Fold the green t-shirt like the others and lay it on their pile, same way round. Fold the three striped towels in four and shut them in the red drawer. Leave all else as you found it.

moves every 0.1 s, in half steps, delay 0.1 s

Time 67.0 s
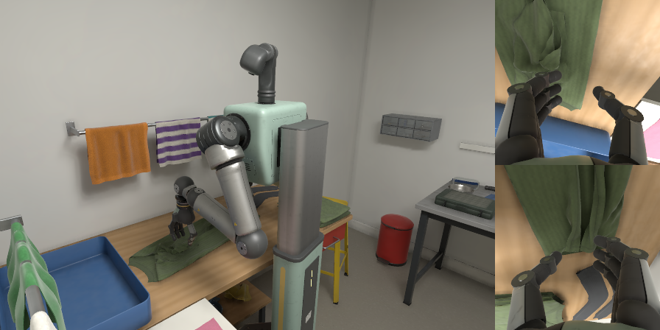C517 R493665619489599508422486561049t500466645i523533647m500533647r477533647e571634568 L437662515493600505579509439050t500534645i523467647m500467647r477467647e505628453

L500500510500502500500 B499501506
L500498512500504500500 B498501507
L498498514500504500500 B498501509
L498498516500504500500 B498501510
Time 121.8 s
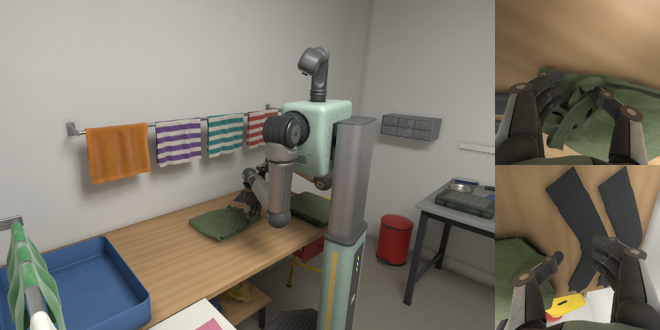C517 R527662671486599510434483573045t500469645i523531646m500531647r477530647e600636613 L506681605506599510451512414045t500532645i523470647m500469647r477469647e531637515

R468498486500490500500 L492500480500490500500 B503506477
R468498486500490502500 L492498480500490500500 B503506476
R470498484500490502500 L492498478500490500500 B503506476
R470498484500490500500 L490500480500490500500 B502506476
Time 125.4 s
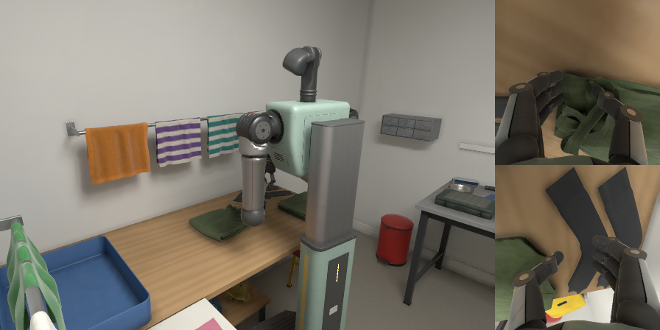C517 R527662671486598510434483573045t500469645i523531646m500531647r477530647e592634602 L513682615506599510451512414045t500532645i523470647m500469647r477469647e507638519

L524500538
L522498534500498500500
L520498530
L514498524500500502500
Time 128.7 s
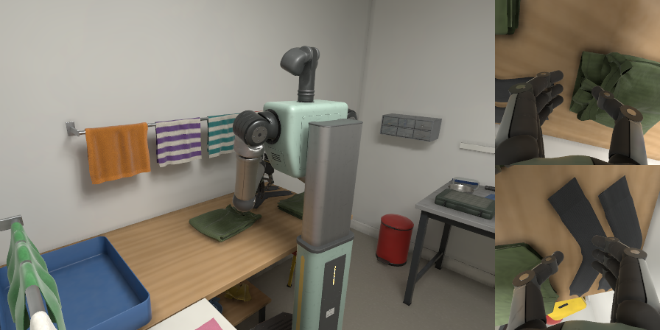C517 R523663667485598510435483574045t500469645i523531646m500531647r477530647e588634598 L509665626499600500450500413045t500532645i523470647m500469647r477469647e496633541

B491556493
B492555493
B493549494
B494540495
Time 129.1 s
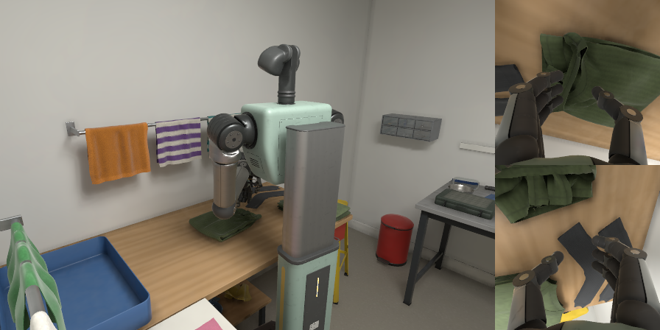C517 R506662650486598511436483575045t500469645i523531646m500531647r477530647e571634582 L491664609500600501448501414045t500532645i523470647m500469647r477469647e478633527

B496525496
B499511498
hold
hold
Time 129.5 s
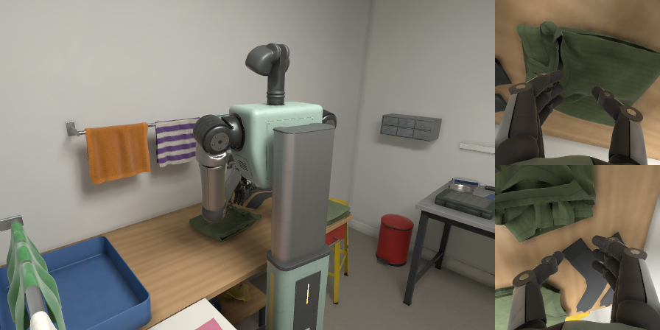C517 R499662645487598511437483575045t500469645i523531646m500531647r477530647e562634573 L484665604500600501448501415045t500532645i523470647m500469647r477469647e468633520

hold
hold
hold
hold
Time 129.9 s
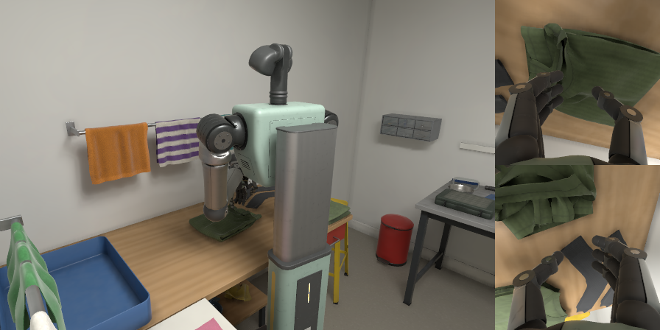C517 R501662646486598511437483575045t500469645i523531646m500531647r477530647e563634574 L485665605500600500448500415045t500532645i523470647m500469647r477469647e469633520

hold
hold
hold
R504498480500498500500t500499500r500501500 L486500494t500501500i500499500r500499500
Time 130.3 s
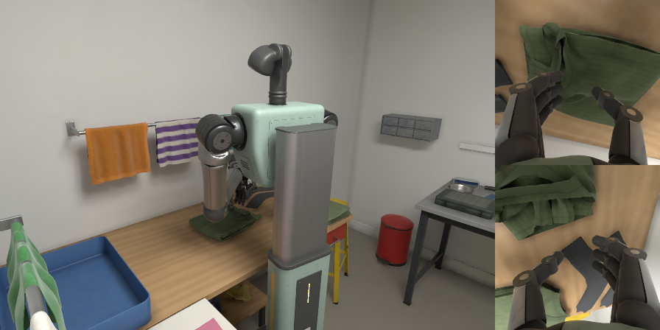C517 R500662645486598511437483575045t500469645i523531646m500531647r477530647e563634574 L485665604500600500448500415045t500532645i523470647m500469647r477469647e469633520

R505498460502496500500t500498500i500501500m500501500r500502500 L470502488502502498500i500498500m500499500
R507498448502496500500 L462504484504504498500t500502500r500498500
R507498444502496502500t500498500 L458504485504504498500
R505500440502494502500t500498500i500502500m500502500r500501500 L450506485502504498500t500502500i500498500m500498500r500498500
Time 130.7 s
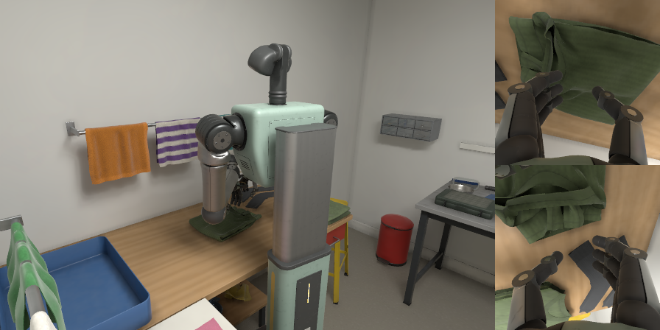C517 R501662637486598512435482574047t500467645i523531646m500532647r477532646e567635570 L479665602501600502446502416047t500533645i523468647m500469647r477468647e468634517

R503502436502494500500r500501500 L444508485504504498500i500499500
R499502432502494500500t500497500i500503500m500503500r500502500 L442508483504504498500t500503500i500497500m500497500r500498500
R495502426502494500500t500498500i500501500m500501500 L440508481504504498500t500501500i500499500m500499500r500499500
R493502424502492500500t500497500i500503500m500503500r500503500 L438508479504506498500t500503500i500497500m500497500r500497500
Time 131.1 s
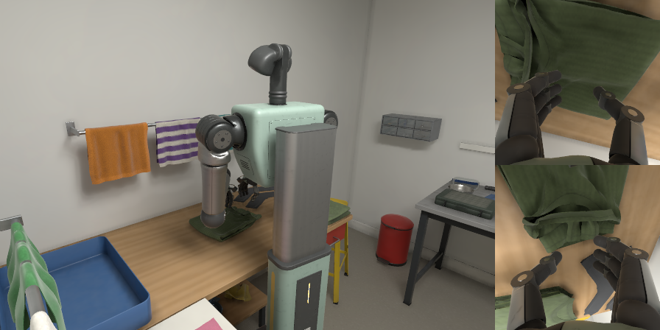C517 R501663623485598513432480570050t500465645i523533646m500534646r477533646e575637563 L466667599504600504443506418050t500535645i523467647m500467647r477467647e468635511

R489502424502492502500t500498500i500501500m500501500r500502500 L436506481504506498500t500501500i500499500m500499500r500499500
R485504424502492502500t500496500i500504500m500503500r500503500 L436508481504504498500t500504500i500496500m500496500r500496500
R481506422502492500500t500498500i500502500m500501500r500501500 L438508481504504498500t500502500i500499500m500499500r500499500
R477506422502492502500t500496500i500504500m500504500r500504500 L442508483504504500500t500504500i500496500m500496500r500496500
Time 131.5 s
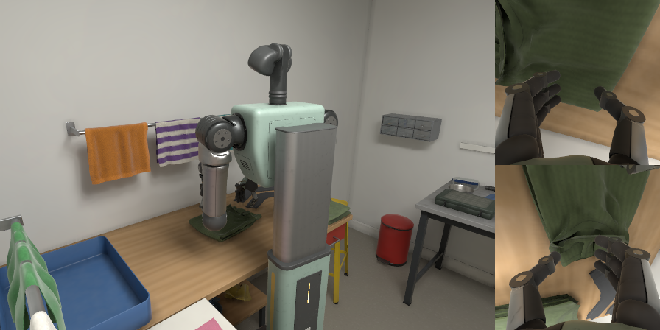C517 R498664606483598514428478566055t500463645i523536646m500535646r477535646e583637561 L452669596506600507441510420055t500537645i523464647m500465647r477464647e469636508

R473504424502492502500t500498500i500501500m500502500r500502500 L444506485504504500500t500502500i500499500m500499500r500499500
R471506426502492502500t500496500i500504500m500504500r500504500 L450506485504504498500t500504500i500497500m500496500r500496500
R471506430502494502500t500498500i500501500m500501500r500501500 L456506485502504498500t500502500i500499500m500499500r500499500
R469508432500494500500t500497500i500503500m500503500r500503500 L460504487502504500500t500503500i500497500m500497500r500497500
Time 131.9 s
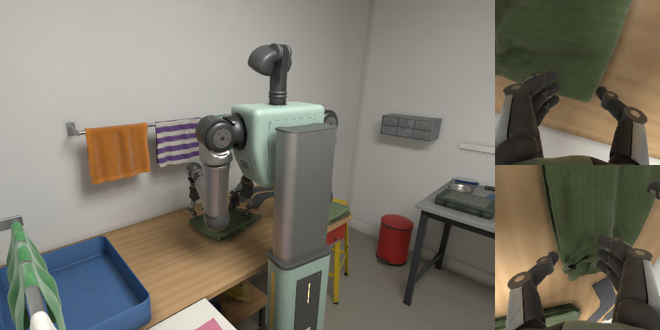C517 R491665590482597515424476561061t500460645i523538646m500538646r477538646e586636564 L440671593509599510438513423060t500540645i523462647m500462647r477462647e471636508

R465508434 L468502490
R461512441 L484502494
R459514449500500502500
R461516452 L500498498
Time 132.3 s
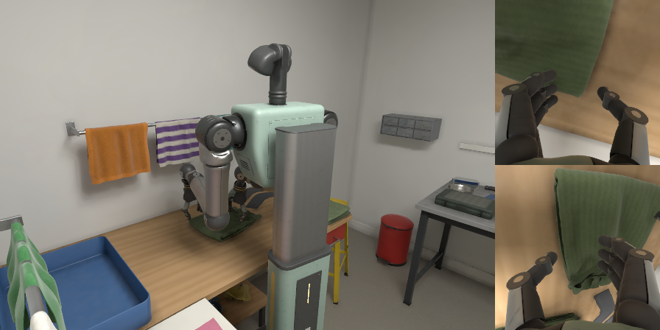C517 R483668576481597515423476559064t500458645i523540646m500540646r477540646e581636569 L434672591509599510437514424064t500542645i523460647m500460647r477460647e472636508

R463516456
R466514464
R470510470
R484506482
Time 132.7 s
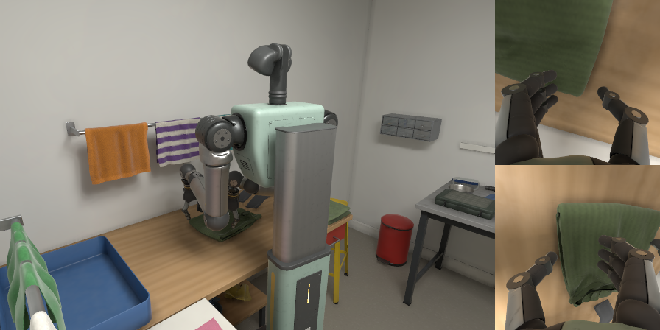C517 R474671568481597515423476559065t500458645i523540646m500540646r477540646e573636570 L434672591509599510437514423064t500542645i523460647m500460647r477460647e471636508

hold
hold
hold
hold
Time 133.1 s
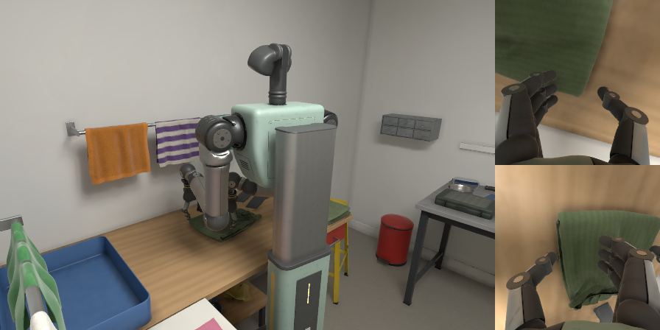C517 R473672567481597515423476559065t500458645i523540646m500540646r477540646e571636570 L434672591509599510437514423064t500542645i523460647m500460647r477460647e471636508

hold
R502500500
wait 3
R498504494 L502502504502502498500
R494510490t500501500 L504508510504504498500t500499500m500501500
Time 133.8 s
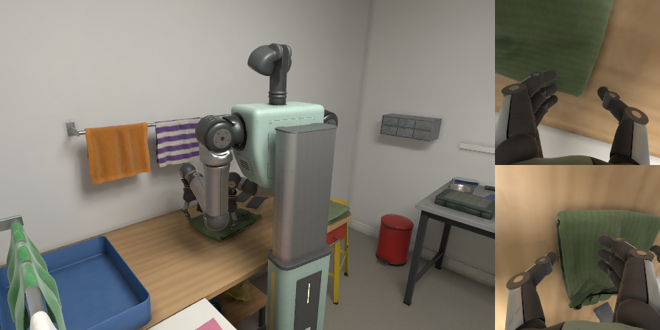C517 R473672567481597515423476559065t500458645i523540646m500540646r477540646e571636570 L434672591509599511437514424064t500542645i523460647m500460647r477460647e471636508

R490514486500502500500i500499500m500499500r500499500 L504512512504504498500i500501500r500501500
R490516484t500502500i500498500m500498500r500498500 L502514510504506496500
R490520484500504500500t500503500 L502520510504506496500t500496500i500502500m500502500r500502500
R492522488t500501500 L504522510506506496500t500499500i500501500m500501500r500501500
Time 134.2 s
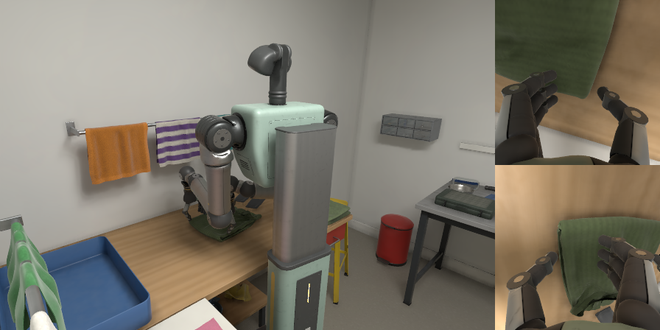C517 R471676564481597515424476560063t500459645i523539646m500540646r477540646e569636569 L434675594512598513434518427063t500541645i523460647m500461647r477460647e474635511

R496514492 L504514506e500498508
L502502500e484500500
Le480500498
hold
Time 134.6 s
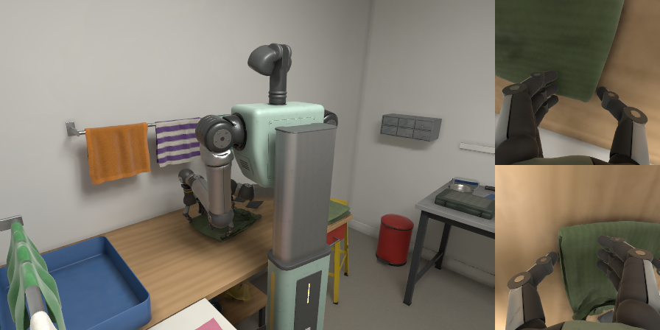C517 R470679563481597515425476561061t500460645i523539646m500539646r477539646e568636569 L435678595514598515433521428061t500540645i523461647m500461647r477461647e475635512

R500504500 L502504500500502500500i500501500r500501500e488500504
R500514498500502500500 L502516500502504498500
R500524496 L500524500504504498500
R500526498 L502528500
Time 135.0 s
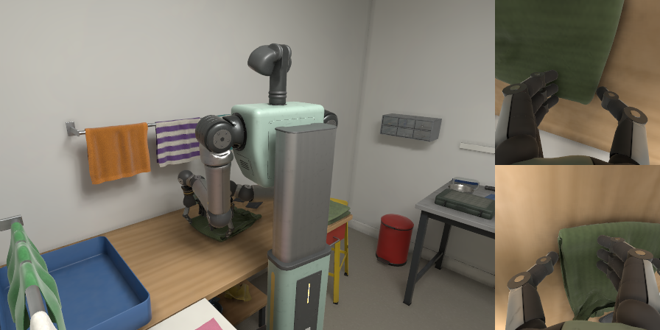C517 R469681563482597515425476562061t500460645i523539646m500539646r477539646e568636569 L435681595516598516432522430061t500540645i523462647m500461647r477462647e474635513

R502526500 L502526500
R502522498 L502524498
R502516498 L502518498
R502510498 L502510500
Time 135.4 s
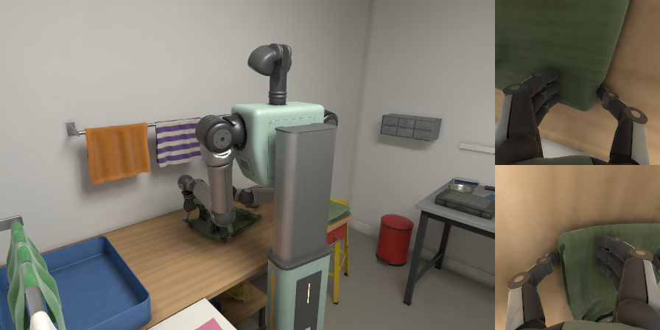C517 R469686562482597515425476562061t500460645i523539646m500539646r477539646e568636567 L435686596516597516432523430061t500540645i523462647m500461647r477462647e477635514

hold
Rt500499501 Lt500500501
Rt500498501
hold
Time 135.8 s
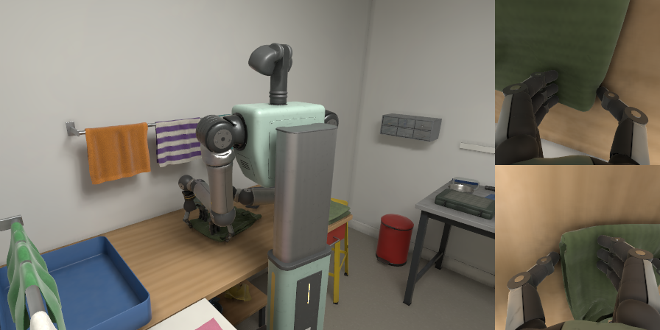C517 R470686562482597514425477562059t500462644i523539646m500539646r477539646e568636566 L435686596515598516432521430060t500539644i523462647m500461647r477462647e477635514

hold
Rt500497501
hold
Le496496512
hold
Rt500496502 L500508498e494496514
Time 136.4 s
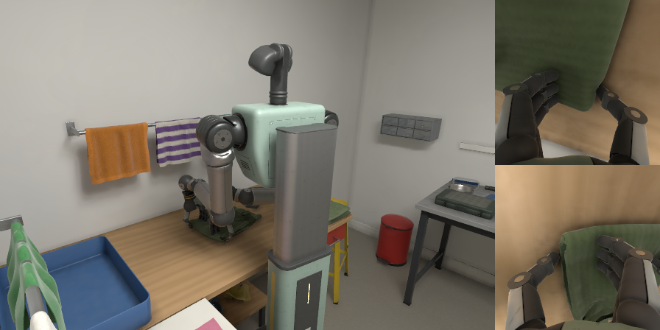C517 R470686562482597514425477562059t500462644i523539646m500539646r477539646e568636566 L435686596514598516432521430060t500539645i523462647m500461647r477462647e475635515

Le492496516
hold
Rt500499501i500499500m500499500r500499500 Lt500500501i500501500m500501500r500501500e494496516
R500510500504500504500t500501500 L502508500t500499500
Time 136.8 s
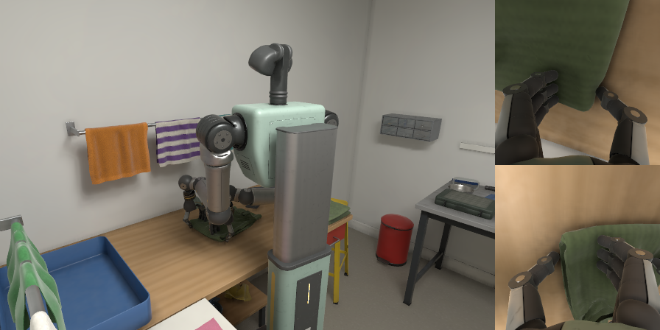C517 R469686562482597514425477562060t500461645i523539646m500539646r477539646e568636566 L435686596515598516432521430060t500539645i523462647m500461647r477462647e472634517

R498510502t500506499i500497500m500497500r500497500 L504508500502502496500t500492499i500504499m500504499r500504499
Rt500512498i500494500m500494500r500494500 Lt500486498i500507499m500507499r500507499e508494514
Rt500516497i500492499m500492499r500492499 Lt500485498i500508499m500508499r500508499
Rt500498501i500499500m500499500r500499500 Le502496514
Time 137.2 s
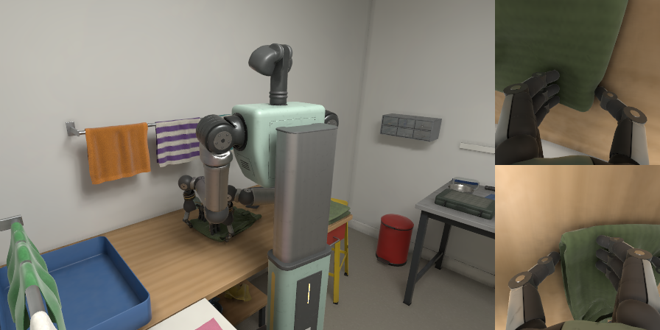C517 R469686562482597515425477561054t500465644i523536646m500536646r477536646e568636567 L435686595515598516432522430052t500535644i523465646m500465646r477465646e469633519

R500504502502502504500t500496501i500499500m500499500r500499500 L506502502i500505500m500505500r500505500
R500502500504502504500t500500501i500498500m500498500r500498500 L506500502502500498500t500498501i500504500r500504500
R500504500504500504500t500505500i500496500m500496500r500496500 Lt500500501
Rt500509499i500494499m500494499r500494499 L504500500502500498500t500504501i500501500m500500501r500501500
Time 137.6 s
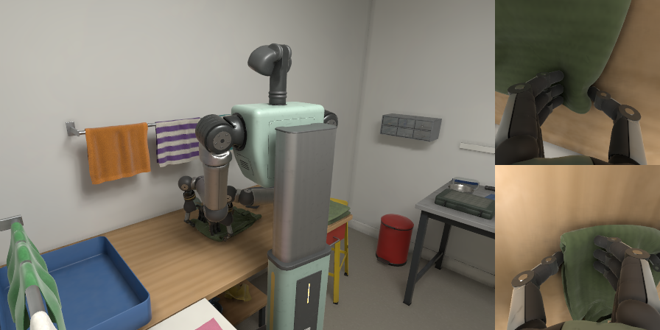C517 R469687563481597516425475562045t500471643i523533646m500533646r477533646e568636568 L435687596516597516432523431036t500524643i523471646m500471646r477471646e470633520

R498504502502500504500t500515497i500491499m500492499r500492499 L504500500502500498500t500503502i500499501m500499501r500499501
R498502504504500504500t500516495i500490498m500490498r500490498 L504500500502500498500t500506502i500501501m500501501r500501501
Rt500516495i500489498m500490498r500490498 L504502500t500502501i500502500m500503500r500503500e502496512
R500500500502500502500t500509498i500492499m500492499r500492499 L504502502t500499501i500501500m500502500r500502500e502494514
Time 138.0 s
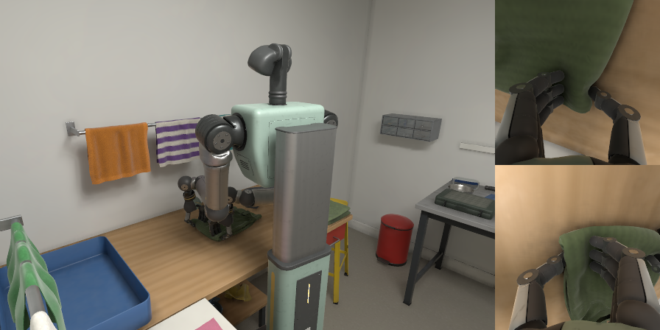C517 R468687563478596518426472561025t500482641i523526645m500525645r477525645e569635570 L436687597518597518432525431038t500526644i523471646m500471647r477471647e470633521

R498500500502500504500t500504500i500494500 L504504502502500498500t500488497i500506498m500506498r500506498e504496514
Rt500499503i500497501m500497501r500497501 L506504502t500478492i500511497m500511497r500511497e506496514
R498500502502500502500t500499502i500497500 L506502502502500498500t500473489i500515496m500515496r500515496e506496512
R498500502502500502500t500499502 L504498502502500498500t500478491i500514497m500514497r500514497e506494510
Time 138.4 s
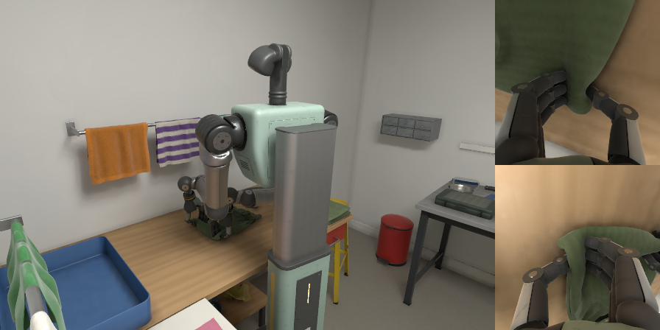C517 R468687564477595519426470561012t500490640i523520645m500519645r477519645e569635572 L436687597518597519432526431025t500519642i523476645m500476645r477476645e470632523

R500500500502500502500t500498501i500498500 Lt500486495m500511498r500511498e502496508
Rt500497502m500500501r500500501 Lt500493499i500507499m500509498r500507499
Rt500496502i500499501 Lt500498501i500504500m500507499r500505500
Lt500501502i500502500m500505499r500503500
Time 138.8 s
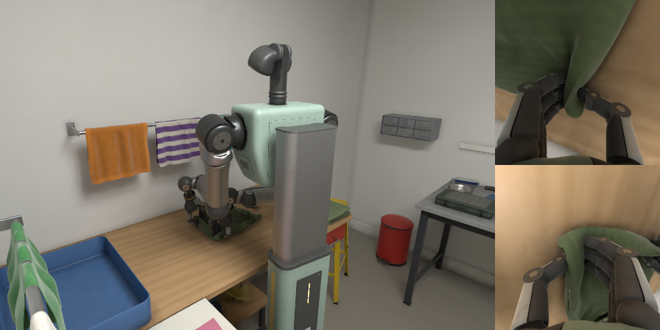C517 R467687564475595520427468560013t500487642i523519646m500518646r477518646e569635573 L437687598519596520433528432009t500508639i523483645m500481645r477483645e471632524

Lt500502502i500502500m500504500r500502500
Rt500498501 Lt500503502i500501500m500503500r500501500
Rt500498501i500499500 Lt500503502i500500501m500502500
Lt500503502r500500501
Rt500498501r500501500 Lt500503502m500501500
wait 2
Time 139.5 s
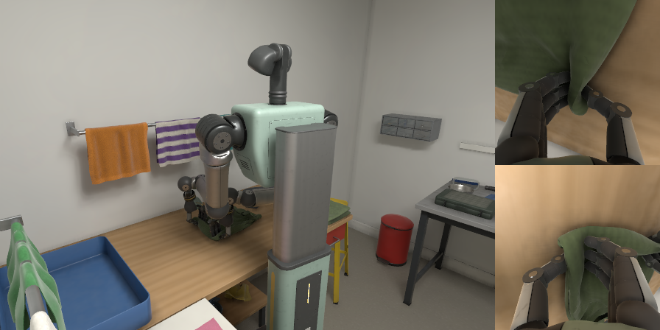C517 R467687564475595520427468560016t500485644i523519647m500518646r477518646e569635573 L437687597519596520433528431015t500514644i523482646m500481646r477482646e470632524

hold
Lt500501500
hold
hold
hold
hold
hold
Li500499500
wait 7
R500500500500500502500t500498501 L502502500500500500500
R500502500502500502500i500498500m500499500r500499500 L504502500t500501500r500502500
R498502500502500502500i500499500m500501500r500501500 L504500500500500500500i500499500m500499500r500501500
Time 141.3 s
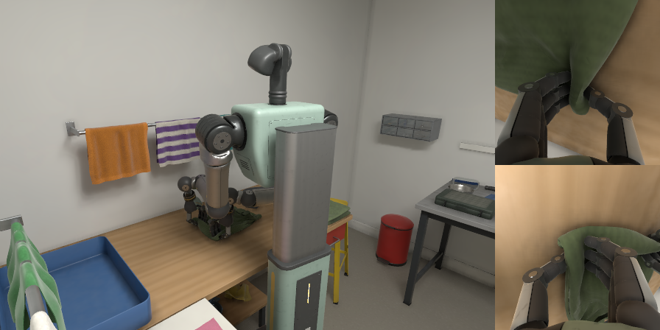C517 R467687564475595521427467560017t500484644i523519647m500518646r477519646e569635573 L437687598520596520433528432017t500517644i523482646m500482646r477482647e471631524

R498502502502500502500t500505498i500496499m500497499r500497499 Lt500494498i500502500m500503499r500503499
R498502502502500504500t500515494i500491497m500492497r500492498 Lt500484494i500507498m500508498r500508497
R498502502t500523488i500486495m500486495r500487496 L502502500502500498500t500476488i500512496m500513496r500513495
R498500502502500502500t500523487i500486494m500486495r500487495 L504500500t500475487i500513495m500514495r500514495
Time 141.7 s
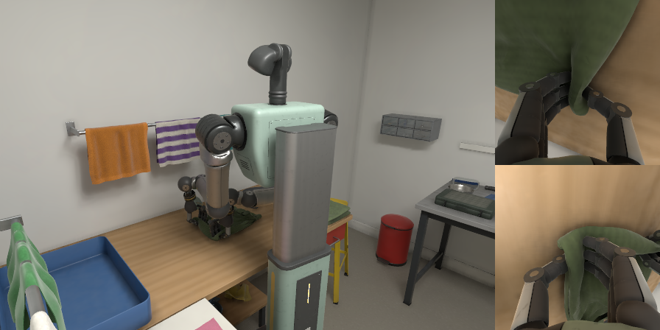C517 R467687565473594522428465560009t500489642i523516646m500516645r477515645e569634575 L437687598520596520433528432012t500512643i523484645m500483646r477485646e471631524

R498500500502500502500t500520489i500487495m500486496r500489496 Li500512496m500515495r500514495
R498500500502500502500r500490496 Li500512496
R498500500502500502500m500486495 L500502498
Ri500489496
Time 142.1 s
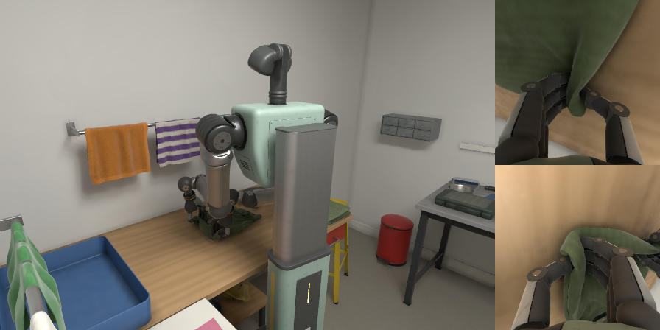C517 R466687565472593523428463559004t500494641i523513645m500516646r477512644e569634577 L437687598521596521433530432008t500510642i523486645m500483646r477486645e472631524

Ri500489496m500485495r500490497
hold
hold
Rt500518490i500488496r500490496
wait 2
R502496500500498500500t500519489m500485494r500490496 L500496500498498502500
R504488504498496498500 L500486500496496502500
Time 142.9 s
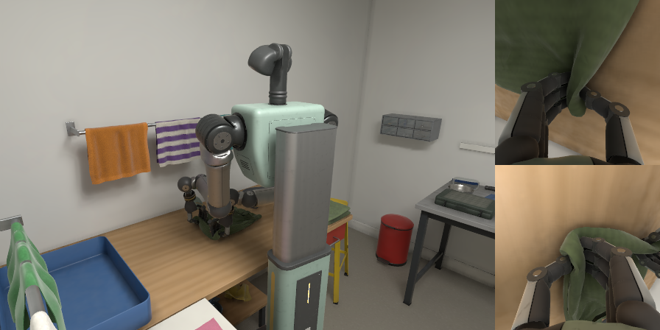C517 R466687565471593524429463559004t500493641i523512645m500515646r477511645e568633577 L437687598521595521433530432008t500510642i523486645m500484646r477486645e472631525

R508478508498492496500m500484494 L498478500496494502500
R510470510498490494500r500490496 L498470502496492504500t500479488
R512466510496490494500 L500464504498490504500r500513495e466504478
R512462510496490494500 L500462504498488504500e470502480
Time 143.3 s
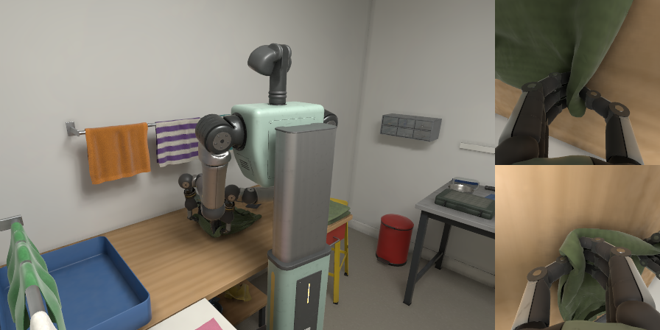C517 R467683567472594521425465556004t500493641i523511645m500515646r477511645e571634575 L437683599518596519435526428008t500510642i523486645m500484646r477487645e465632521

R514460512496488494500t500520489 L500460504496488504500e468500484
R512462512496488494500 L498460504496488502500e466496488
R512464512496490494500i500488495r500490496 L498462504496488502500e470496492
R512466512498490494500t500520488 L498464504496490504500e476496494
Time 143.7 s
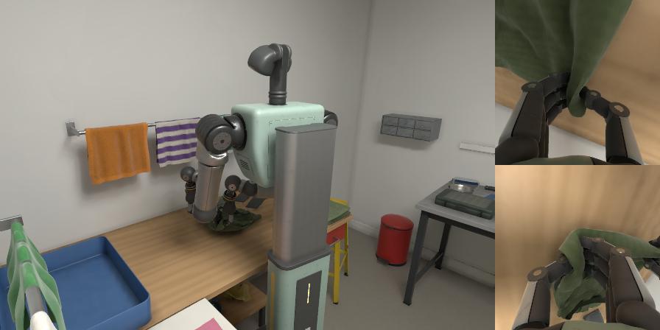C517 R470675570475596515419471551004t500494642i523511645m500515646r477510645e573636568 L437675600513597518441523422008t500510642i523487645m500484646r477487645e458632517

R510470510498490494500 L500468504496492502500e480496498
R508474508498492494500 L500472504498492502500e484496502
R508484504 L498482502
R504492500500498498500 L498490500
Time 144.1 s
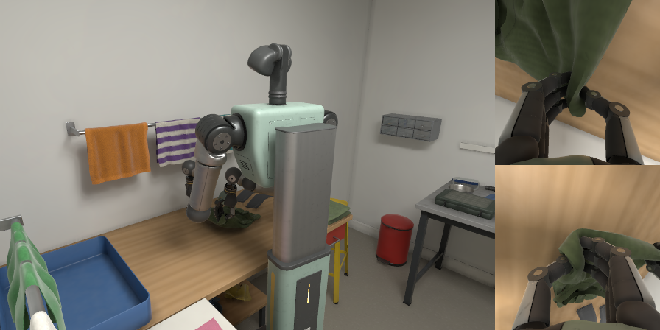C517 R472668573478597512415475546004t500494642i523512646m500515646r477510645e571637564 L436668600510598516446519418008t500510642i523487645m500484646r477487645e453632516

L500496500
hold
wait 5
R502498498 L500496500
R502488498e500488500 L500488500e500488504
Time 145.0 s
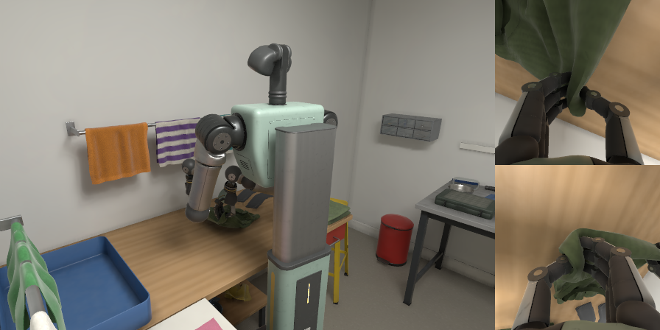C517 R472667573479597511414476545004t500494642i523512646m500515646r477510645e571637564 L436667600510598516447519417008t500510642i523487645m500484646r477487645e452631515

R502474498e500472498 L500472500e502472504
R502460496e500462498 L500458500e500460504
R502450496e498458500 L502448500e494456504
R502446496e496458500 L500446500e494456504
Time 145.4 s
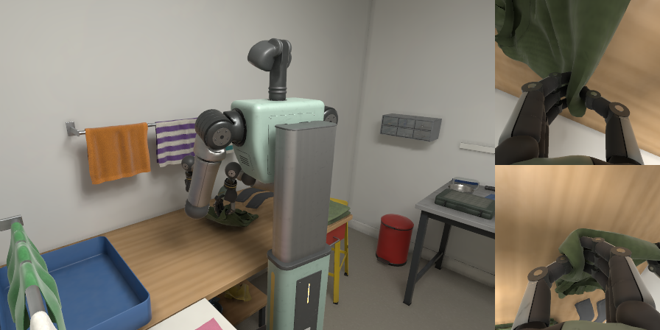C517 R472662573479597511414476545004t500494642i523512646m500515646r477510645e571632564 L436662600510598516447519417008t500510642i523487645m500484646r477487645e452626515

R502454498e498458498 L500452500e498456504
R502460498e500458498 L500458500e502458504
R502460496e500458498 L500458500e502458506
R502458496e500458498 L500456500e502458504
